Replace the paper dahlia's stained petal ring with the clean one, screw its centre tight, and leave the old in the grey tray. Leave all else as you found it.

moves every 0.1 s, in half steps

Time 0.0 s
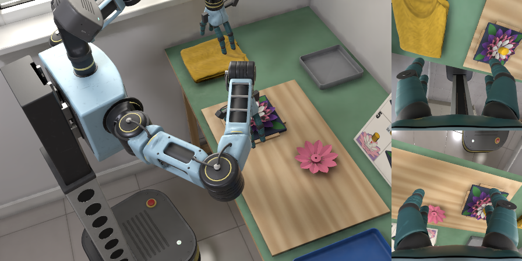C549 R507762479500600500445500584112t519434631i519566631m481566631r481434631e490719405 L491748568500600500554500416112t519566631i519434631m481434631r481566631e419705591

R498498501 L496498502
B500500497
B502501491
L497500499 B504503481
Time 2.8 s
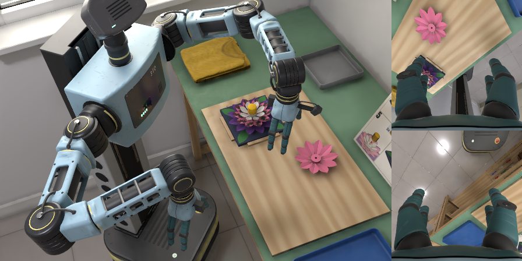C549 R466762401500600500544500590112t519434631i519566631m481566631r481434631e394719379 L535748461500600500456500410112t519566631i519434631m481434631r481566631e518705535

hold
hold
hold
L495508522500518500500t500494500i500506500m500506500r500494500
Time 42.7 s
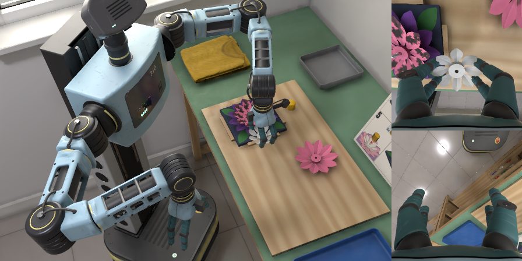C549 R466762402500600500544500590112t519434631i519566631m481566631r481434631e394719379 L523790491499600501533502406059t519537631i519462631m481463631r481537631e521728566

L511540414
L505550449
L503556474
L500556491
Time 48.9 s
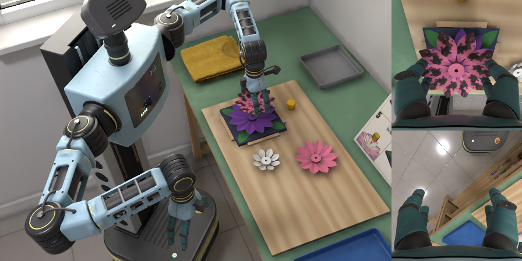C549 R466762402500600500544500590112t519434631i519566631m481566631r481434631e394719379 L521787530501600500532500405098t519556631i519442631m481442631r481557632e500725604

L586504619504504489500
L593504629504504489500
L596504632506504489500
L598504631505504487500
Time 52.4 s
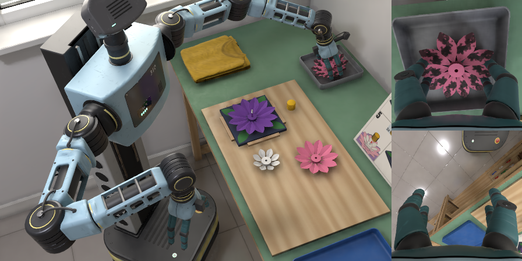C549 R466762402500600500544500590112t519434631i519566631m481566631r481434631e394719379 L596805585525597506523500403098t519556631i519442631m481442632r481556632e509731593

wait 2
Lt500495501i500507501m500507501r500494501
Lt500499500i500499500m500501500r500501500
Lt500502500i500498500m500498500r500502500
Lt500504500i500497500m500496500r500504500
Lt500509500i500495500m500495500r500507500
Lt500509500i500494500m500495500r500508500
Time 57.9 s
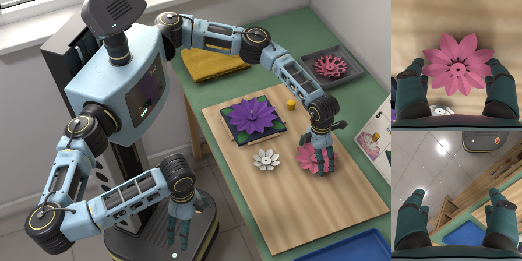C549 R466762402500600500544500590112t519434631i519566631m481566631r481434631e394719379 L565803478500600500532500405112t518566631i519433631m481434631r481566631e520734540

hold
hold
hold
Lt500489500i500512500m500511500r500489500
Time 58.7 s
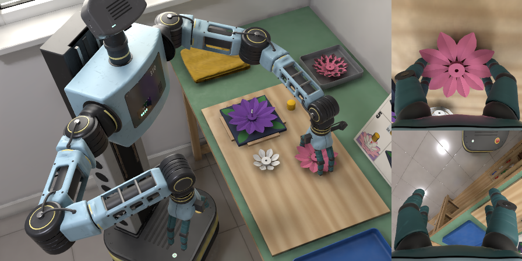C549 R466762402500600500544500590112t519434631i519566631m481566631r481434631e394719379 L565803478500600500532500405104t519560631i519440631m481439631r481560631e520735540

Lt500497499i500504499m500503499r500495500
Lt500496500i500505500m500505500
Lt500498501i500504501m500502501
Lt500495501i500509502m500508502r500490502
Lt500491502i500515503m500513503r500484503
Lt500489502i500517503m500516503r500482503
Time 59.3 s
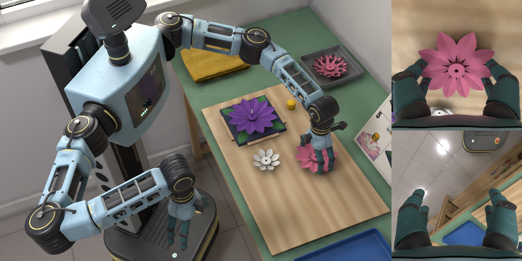C549 R466762402500600500544500590112t519434631i519566631m481566631r481434631e394719379 L565803478500600500532500405100t519557631i519441630m481441631r481557631e520735540

Li500517503
L499488503r500484502
L499468503m500515503
L495444504
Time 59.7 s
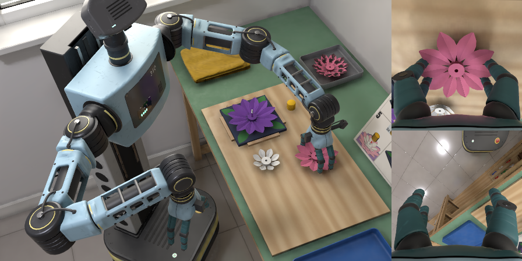C549 R466762402500600500544500590112t519434631i519566631m481566631r481434631e394719379 L565801479500600500532500405098t519556631i519442631m481442632r481556631e520734540

L490420511
L471418529
L445432557
L417458583
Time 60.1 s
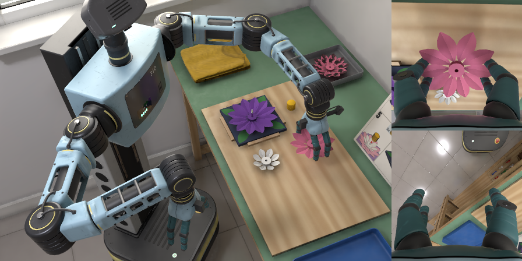C549 R466762401500600500544500590112t519434631i519566631m481566631r481434631e394719379 L559789484501600499532499405098t519556631i519443631m481442632r481556631e522729549

L401476601e494480635
L392488610e483486634
L388494611502502504500
L386496610
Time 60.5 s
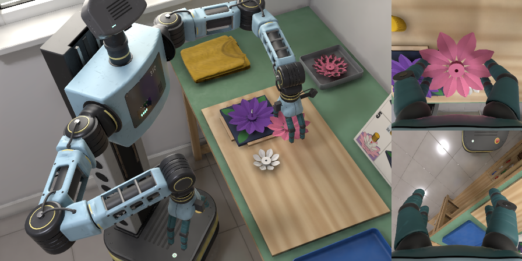C549 R466762402500600500544500590112t519434631i519566631m481566631r481434631e394719379 L542786501502600499532498405098t519556631i519443631m481442632r481556631e520726572

L386498610
L388496609
L392496605
L408500591
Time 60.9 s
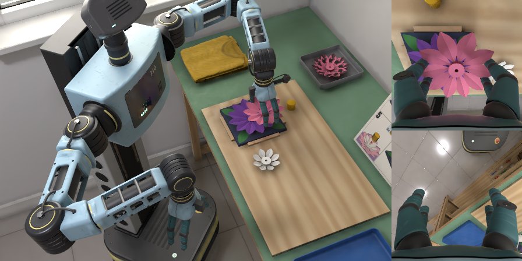C549 R466762402500600500544500590112t519434631i519566631m481566631r481434631e394719379 L524786518502600499531498405098t519556631i519443631m481442632r481556631e510726592

L430506568
L456510543
L477508522
hold
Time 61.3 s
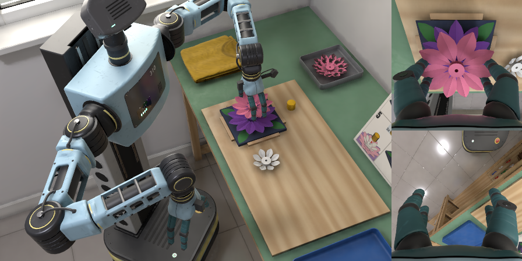C549 R466762402500600500544500590112t519434631i519566631m481566631r481434631e394719379 L517787525501600500531499405098t519556631i519443631m481442632r481556631e503726600

hold
hold
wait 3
L498506501
L499514498
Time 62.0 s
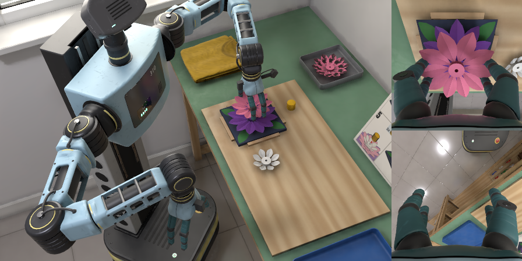C549 R466762402500600500544500590112t519434631i519566631m481566631r481434631e394719379 L517787525500600500531500405098t519556631i519443631m481442632r481556631e503726600

L499520498
L497526499
L498532501
L498536501
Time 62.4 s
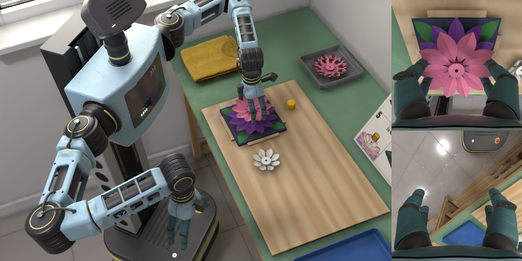C549 R466762402500600500544500590112t519434631i519566631m481566631r481434631e394719379 L517791525500600500531500405098t519556631i519443631m481442632r481556631e504727600

L498536501
L498534501
L498524501
L498512501
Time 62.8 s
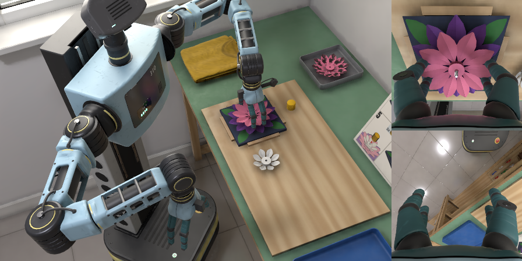C549 R466762402500600500544500590112t519434631i519566631m481566631r481434631e394719379 L517797525500600500531500405098t519556631i519443631m481442632r481556631e504728599

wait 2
Lt499493501i501512502m501510502r501488502
Lt500498501i500504501m500503501r500496501
Lt500501500i500499500m500499500r500501500
Lt500503500i500497500m500497500r500503500
Lt500505500i500495500m500496500r500505500
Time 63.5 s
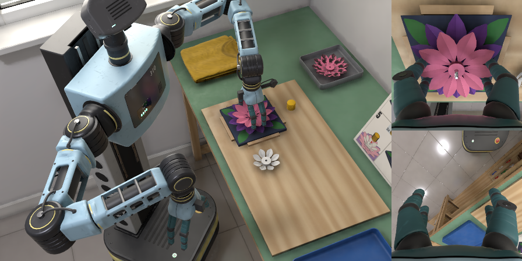C549 R466762402500600500544500590112t519434631i519566631m481566631r481434631e394719379 L517798525500600500531500405102t519559631i519440631m481440631r481559631e504729599

Lt500509500i500492500m500494500r500509500
Lt499508500i500493500m500494500r500509500
Lt499504500i500497500m500497500r500504500
L498496501t500499500
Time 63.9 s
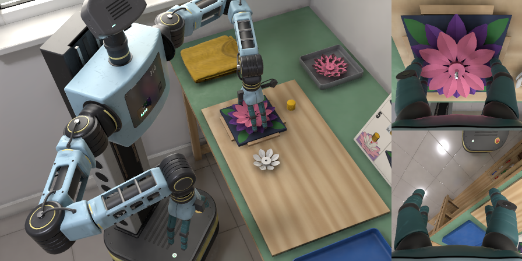C549 R466762402500600500544500590112t519434631i519566631m481566631r481434631e394719379 L517798525500600500531500405112t518568631i519432631m481433631r481568631e504729599

L498478501t500498500i500501501r500498500
L499456498
L501438484i500501500e512480488
L506432460
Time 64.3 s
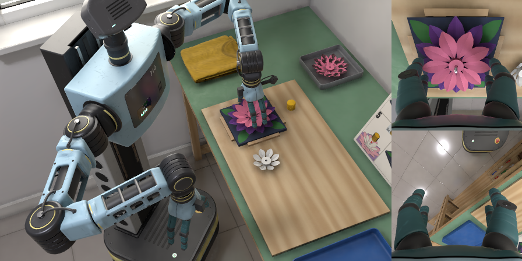C549 R466762402500600500544500590112t519434631i519566631m481566631r481434631e394719379 L517792524500600500531500405112t519566631i519433631m481434631r481566631e504727599

L512450417500498500500
L518476382
L521498356500496500500
L521506345
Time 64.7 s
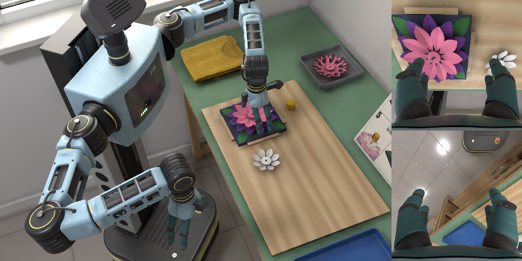C549 R466762402500600500544500590112t519434631i519566631m481566631r481434631e394719379 L520786508500600501532501405112t519566631i519434631m481434631r481566631e515726584

L519508346
L517508356497496499500e531508353
L514516388e517504389
L508524423e507506424
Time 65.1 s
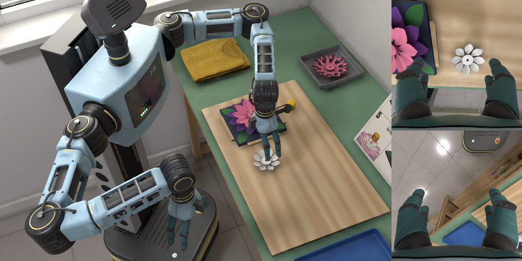C549 R466762402500600500544500590112t519434631i519566631m481566631r481434631e394719379 L524788484499600501534501406112t519566631i519434631m481434631r481566631e522728560

L506522460e501510460
hold
hold
L499502503
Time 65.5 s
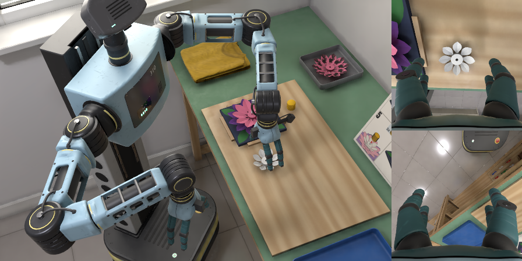C549 R466762402500600500544500590112t519434631i519566631m481566631r481434631e394719379 L524791478500600500535500406112t519566631i519434631m481434631r481566631e522729555

hold
hold
L499516503t500488500i500513500m500512500r500488500
L500532504500502500500
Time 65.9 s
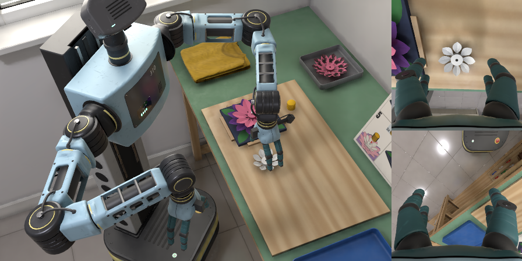C549 R466762402500600500544500590112t519434631i519566631m481566631r481434631e394719379 L524792478500600500535500406103t519559632i519440631m481439632r481560631e522729555

L500548504t500489500i500512500m500510499r500488500
L499554503t500496500i500504500m500509499r500495500
L499554503t500496500i500505500m500503500r500496500
L499546503t500496500m500504500r500496500
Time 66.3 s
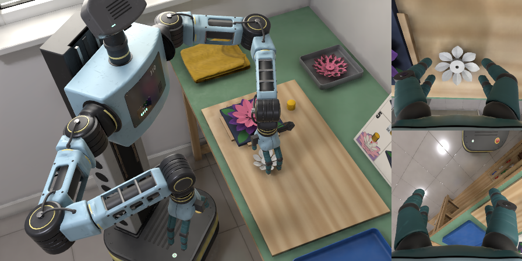C549 R466762402500600500544500590112t519434631i519566631m481566631r481434631e394719379 L524801479500600500534501406087t519551631i519449631m481449631r481552631e522733554

L499530503t500498500i500505500m500504500r500495500
Lt500498500i500502500m500502500r500498500
Lt500497500i500505500m500504500r500495500
Lt500501500i500501500m500500499r500500499
L498500501t500500499i500499500m500499500r500501500
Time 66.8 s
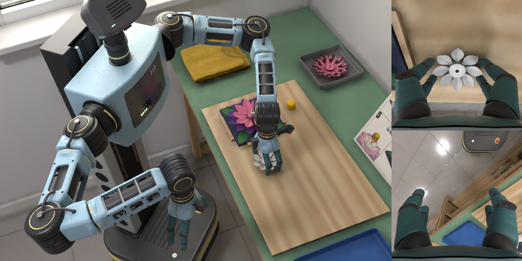C549 R466762402500600500544500590112t519434631i519566631m481566631r481434631e394719379 L525804479500600500534500406080t519549631i519453631m481452631r481548631e521735554

Lt500501500m500499500r500502500
Lt500489500i500511500m500512500r500487500
Lt500488500m500512500r500488500
Lt500489500i500511500m500512500r500488500
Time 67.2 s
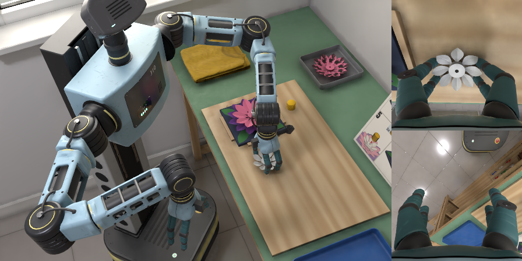C549 R466762402500600500544500590112t519434631i519566631m481566631r481434631e394719379 L524804478500600500534500406063t519540631i519460631m481460631r481540631e521735554

Lt500498500i500503500m500504500r500496500
Lt500496500i500508500m500508500r500492500
Lt500493500i500513499m500513499r500487499
L499486503t500492499
L499466503
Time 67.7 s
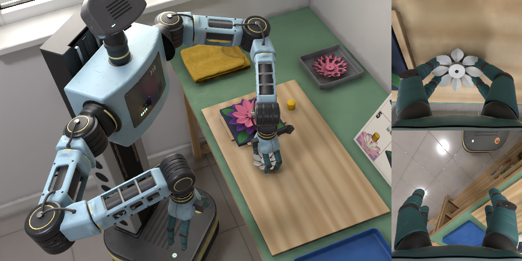C549 R466762402500600500544500590112t519434631i519566631m481566631r481434631e394719379 L524804478500600500534500406059t519538631i519463632m481462631r481538631e521734554

L498438510
L497416521
L491416553
L485438595500502500500
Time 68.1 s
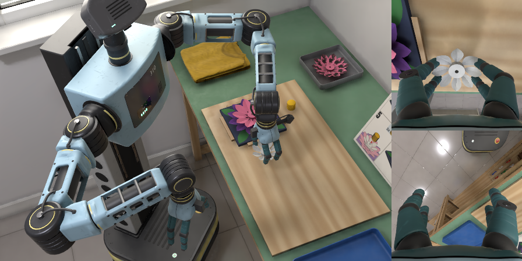C549 R466762401500600500544500590112t519434631i519566631m481566631r481434631e394719379 L524792481500600500534499406059t519538631i519463632m481462631r481537631e522730558

L479462631
L477480654
L474488662503502501500
L473492660
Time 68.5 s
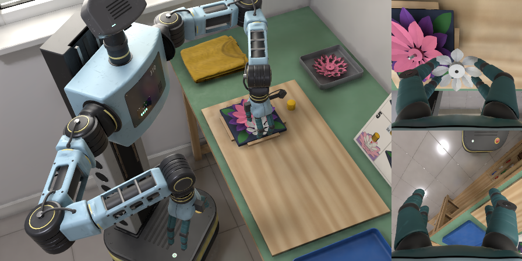C549 R466762402500600500544500590112t519434631i519566631m481566631r481434631e394719379 L521787504501600499533499406059t519538631i519463632m481462631r481537631e516727581

L474498640503502501500
L481504606
L487508568
hold
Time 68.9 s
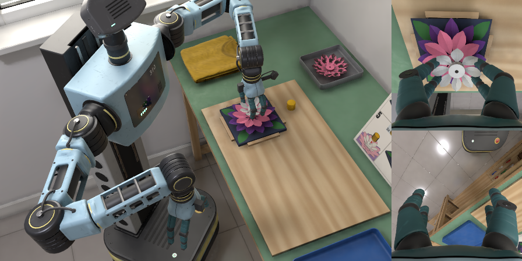C549 R466762402500600500544500590112t519434631i519566631m481566631r481434631e394719379 L517787524501600499532499405059t519538631i519463632m481462631r481537631e505726599

L496504515
L498502505
hold
hold
hold
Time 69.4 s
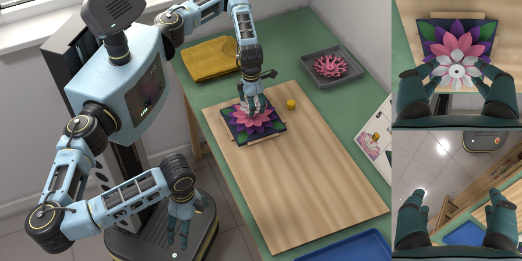C549 R466762402500600500544500590112t519434631i519566631m481566631r481434631e394719379 L517788525500600500532500405059t519538631i519463632m481462631r481537631e503726600

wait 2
L500506500
L500512500
L500522500
L498526501500502500500
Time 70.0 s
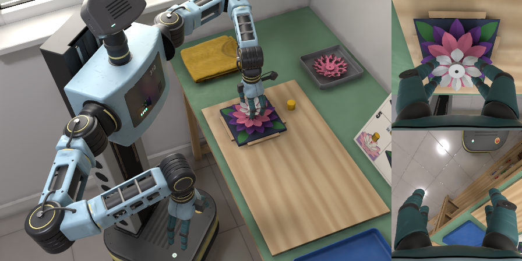C549 R466762402500600500544500590112t519434631i519566631m481566631r481434631e394719379 L517790525500600500532500405059t519538631i519463632m481462631r481537631e504726600

L498532501
L496532502
L498522501
hold
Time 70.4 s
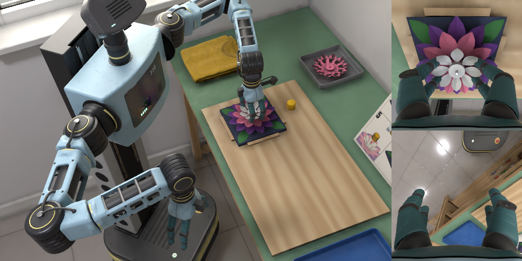C549 R466762402500600500544500590112t519434631i519566631m481566631r481434631e394719379 L517795525500600500531500405059t519538631i519463632m481462631r481537631e504728600

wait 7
Lt500497500i500506499m500506499r500494499
Lt500501500i500501500m500501500r500501500
Lt500502500i500498500m500498500r500502500
Lt500504500i500496500m500496500r500504500
Li500496500m500496500r500504500
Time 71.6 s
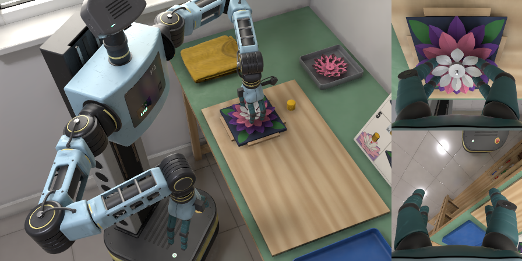C549 R466762402500600500544500590112t519434631i519566631m481566631r481434631e394719379 L517795525500600500531500405065t519541631i519460631m481459631r481540631e504728600

Lt500503500r500503500
Li500497500m500497500r500503500
L500502500t500502500i500497500
L500490500m500497500
L498470501r500502500
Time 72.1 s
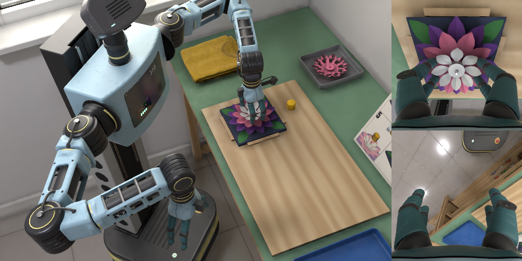C549 R466762402500600500544500590112t519434631i519566631m481566631r481434631e394719379 L517794525500600500531500405070t519543631i519457631m481456631r481543631e504728600

L506450504500494500500m500499500
L521438508500482500500m500501500
L548448517500464500500i500501500
L579472527500444500500t500499500
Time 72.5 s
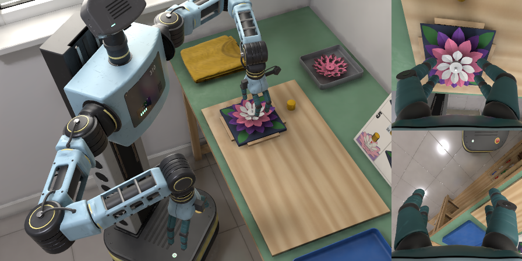C549 R466762402500600500544500590112t519434631i519566631m481566631r481434631e394719379 L522785527500600500543500410071t519544631i519457631m481456631r481543631e503726601

L601496537500430500500
L613508540500422500500e506496495
L616512541500418500500e512496488
L616512541501418497500
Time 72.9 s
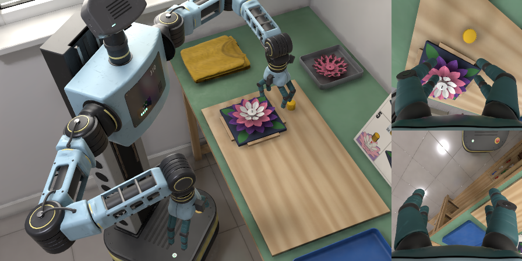C549 R466762402500600500544500590112t519434631i519566631m481566631r481434631e394719379 L540786533499600500578501437070t519543631i519457631m481457631r481543631e504725600

L598518536501428497500
L574524527501448497500
L543526517501468497500
L520518510
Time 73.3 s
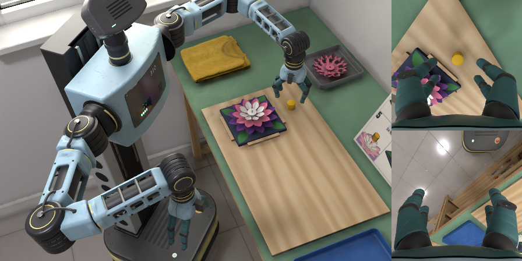C549 R466762402500600500544500590112t519434631i519566631m481566631r481434631e394719379 L552790537499600500593501462070t519543631i519457631m481457631r481543631e506726598

hold
hold
hold
L501514502t500494500i500505500m500506500r500494500
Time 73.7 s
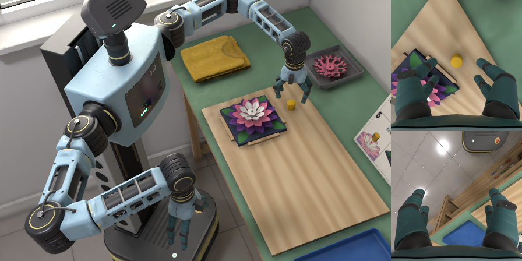C549 R466762402500600500544500590112t519434631i519566631m481566631r481434631e394719379 L553791538500600500593500463069t519543631i519457631m481457631r481543631e506726598

L501530502t500488500i500511500m500512500r500488500
L502544504t500488500i500511500r500488500
L501550502t500488500i500512500m500512500r500488500
L501550502t500488500i500512500m500512500r500488500
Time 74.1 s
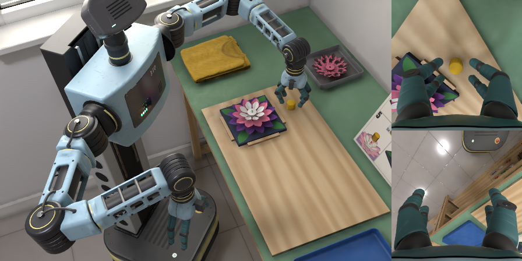C549 R466762402500600500544500590112t519434631i519566631m481566631r481434631e394719379 L554798538500600500593500463042t519528631i519470632m481470631r481530631e507728597

L498544501t500493500i500512500m500512500r500488500
L498528501i500506499m500506499r500494499
L498514501t500497500i500505500m500505500r500496500
Li500505499m500504499r500496499
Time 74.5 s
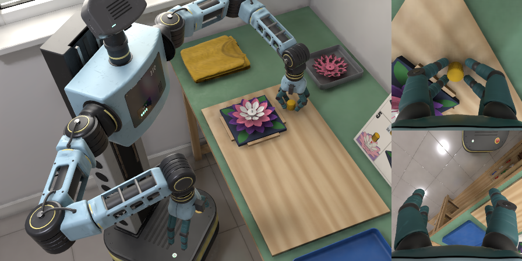C549 R466762402500600500544500590112t519434631i519566631m481566631r481434631e394719379 L554803538500600500593500463027t519522631i519479631m481479631r481522631e507729596

Lt500494498i500509497m500509497r500491497
Lt500498499i500503499m500503499r500497499
Lt500500501i500498501m500499501r500501501
Lt500498502i500502502m500501502r500499502
Lt500497501m500502501
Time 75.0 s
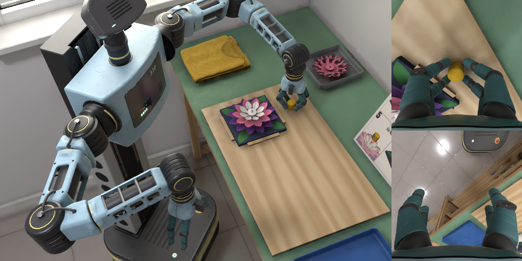C549 R466762402500600500544500590112t519434631i519566631m481566631r481434631e394719379 L554803538500600500593500463021t519519631i519482631m481482631r481518631e507729596

Lt500495500i500505500m500504500r500496500
Lt500494500i500506500m500505500r500495500
Lt500494500i500506500m500505500r500495500
Lt500494500i500505500m500505500r500495500
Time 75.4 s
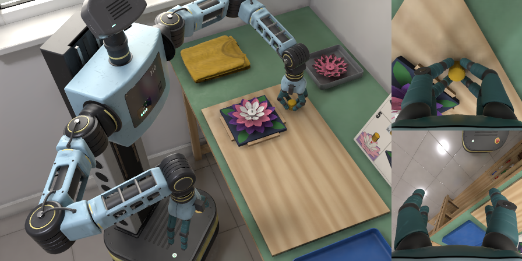C549 R466762402500600500544500590112t519434631i519566631m481566631r481434631e394719379 L554803538500600500593500463008t519512632i519488631m481487631r481513631e507729596

Lt500494500i500506500m500505500r500495500
Lt500497498i500504498m500504498r500496498
Lt500495497i500509496m500508496r500492496
Lt500493496i500513494m500513494r500487494
